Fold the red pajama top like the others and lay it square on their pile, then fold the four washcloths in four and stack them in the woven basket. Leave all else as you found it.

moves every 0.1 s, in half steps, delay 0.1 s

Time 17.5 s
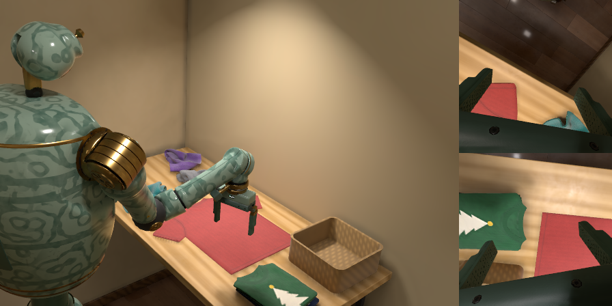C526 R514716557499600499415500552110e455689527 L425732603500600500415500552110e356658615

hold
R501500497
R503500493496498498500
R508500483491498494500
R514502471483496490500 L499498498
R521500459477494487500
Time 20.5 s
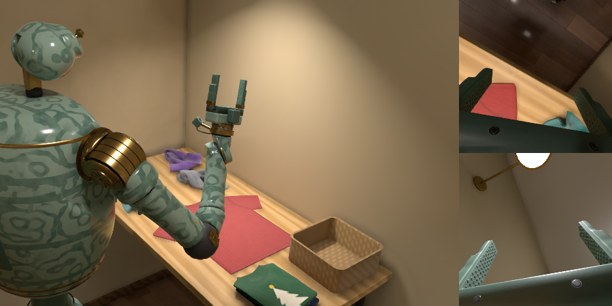C526 R504606583507408538430468436110e493687496 L425732603500600500415500552110e356658615

R442594593425534433500
R463614576428534430500
R480622560429530432500
R493616543430522444500
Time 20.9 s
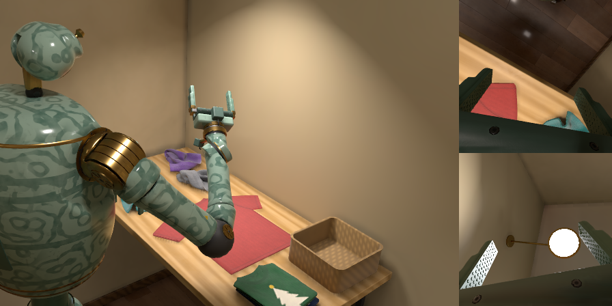C526 R492626604486446583405485474110e502681490 L425732603500600500415500552110e356658615

R495594532433510469500e548436496
R488564525433498497500e546428514
R474542515435492518500e544420526
R470538501434494528500e538416527
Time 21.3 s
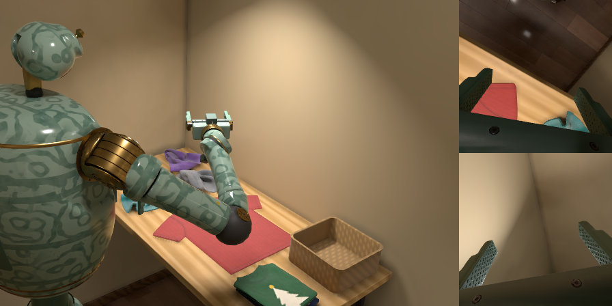C526 R491647612485497599401499485110e511668489 L425731602500600500415500552110e356658615

R473544485431500530500e531418525
R481550469430506528500e526420521
R488554457431512523500e521424517
R497552446433516519500e515428511
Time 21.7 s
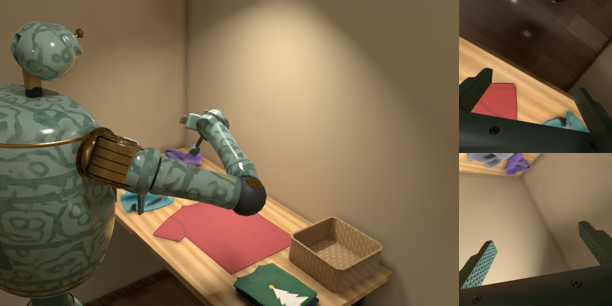C526 R485656610481542589405470494110e519650494 L425732602500600500415500552110e356659615

R507544435435520515500e512430507
R514534428439522510500e509434503
R519526424442524508500e505440504
R523518424447524504500e503442498
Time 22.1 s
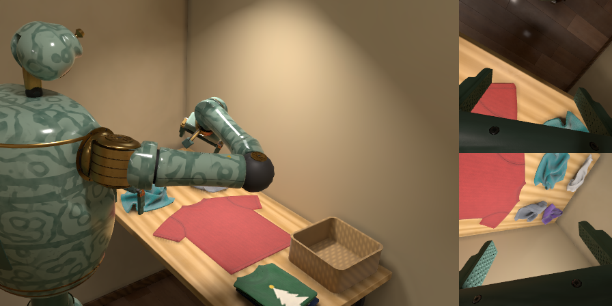C526 R486666596485576563411462525110e521635495 L425732602500600500415500552110e356659615

R525510423452524501500e503448493
R524502425457524500500e502456492
R523496431461522500500e499458496
R522492437464522498500e498458494 Le502498499
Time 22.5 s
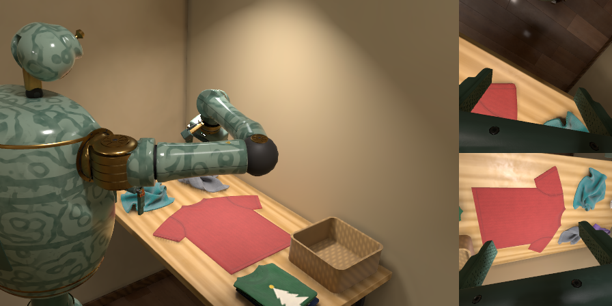C526 R492669579492594534420474554110e522624493 L425732602500600500415500552110e356659615

R518490442471520496500e497466495
R517488450476516497500e497472492
R516490455479514497500
R513490462482512498500
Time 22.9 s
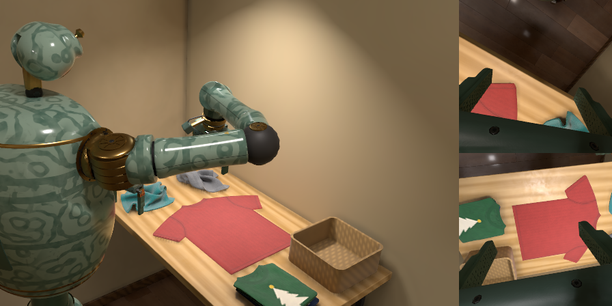C526 R496667566498599513429489570110e522616490 L425732602500600500415500552110e356659615

R509490470484510499500
R507492478489508498500
R504494485493504497500
R502496492
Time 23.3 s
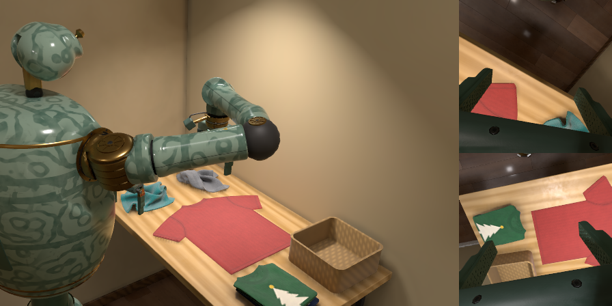C526 R499665559500600502435498576110e521613489 L425731603500600500415500552110e356659615

R501498497497500499500
hold
hold
hold
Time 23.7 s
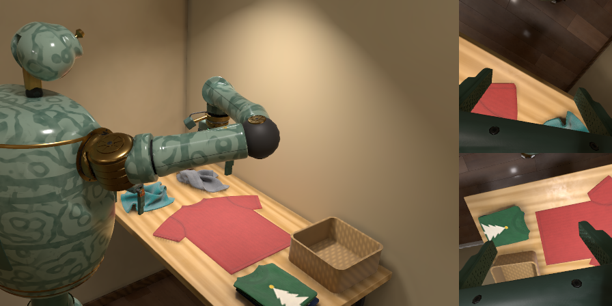C526 R499664558500600500436500577110e521612489 L425732603500600500415500552110e356659615

L501486504500502500460
L503472512500504500460
L505460518500506500460
L505452521500506500460
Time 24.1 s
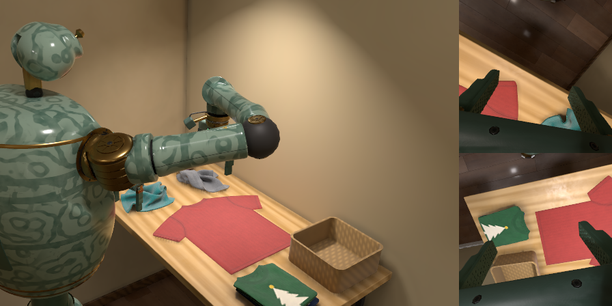C526 R499664558500600500436500577110e521612489 L425728604500600500415500553078e356657616

L506440527500508500466
L507432532500510500500
L508426533500510500500
L508426533500510500500
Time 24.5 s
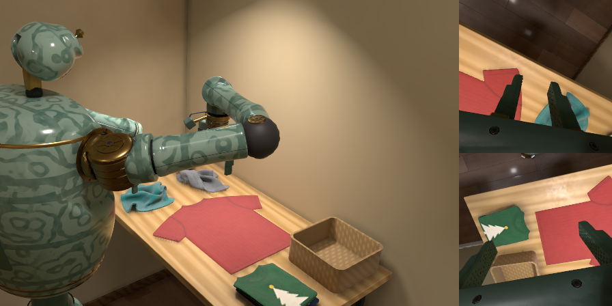C526 R499664558500600500436500577110e521612489 L427716610500600500419500559035e356649618

L506428534501510502500
L506426534500510500500
L508426533500510500500
L508426533501510502500
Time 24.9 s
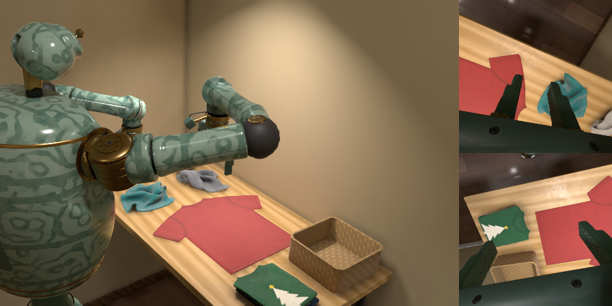C526 R499664558500600500436500577110e521612489 L429699617501600500424500565035e356639620

L508426533500510500500
L508426533500510500500
L507426532501510502500
L506430530500510500500
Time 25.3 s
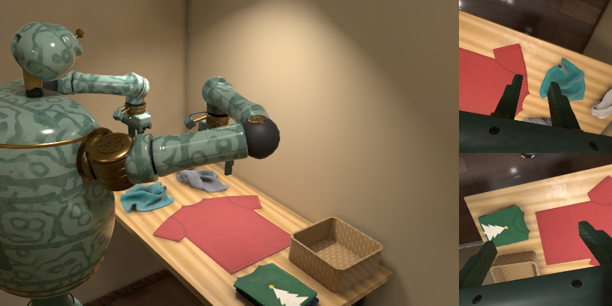C526 R499664558500600500436500577110e521612489 L431683625501600500429500571035e358630621

L506438527500510500500
L505446525500508500500
L504458519500506500500
L503468512
